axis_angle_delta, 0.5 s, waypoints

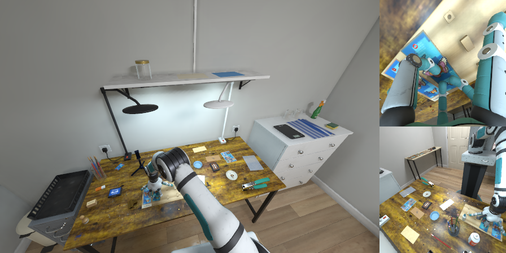R 568 316 20, -7 0 -100, -100 3 7, 26, tips 0 -21 133, 111 -36 131, 13 17 133, -13 17 133, -111 -36 131. Base. Camera 30 173 943, 82 -15 -56, -18 -98 0

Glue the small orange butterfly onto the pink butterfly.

position: 0.0 0.0 0.8; rotation: -0.21 0.98 -0.02 0.1; gripper: 2.7; thumb: 0.0 -0.1 0.1; index: 0.2 -0.1 -0.2; middle: 0.0 0.0 0.0; ring: 0.0 0.0 0.0; little: -0.2 -0.1 -0.2
base: 0.0 0.0 0.0
